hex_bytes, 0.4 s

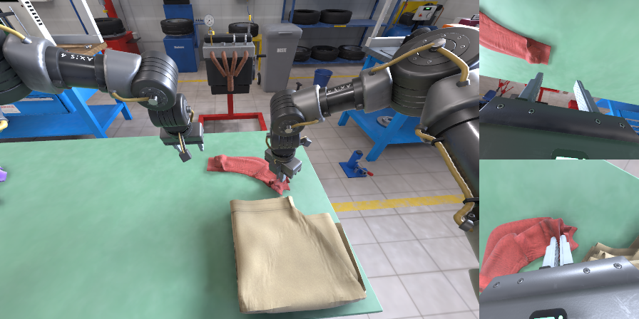R 146 500 412, 13 98 11, 65 0 -76, 5. L -163 402 458, -3 91 42, -100 0 -7, 61. Base. Head 0 45. Camera 1348, 0 71 71, 100 0 0

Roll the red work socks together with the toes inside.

7D671C5EF7DA73392BF85800800800800800800722800800800800800
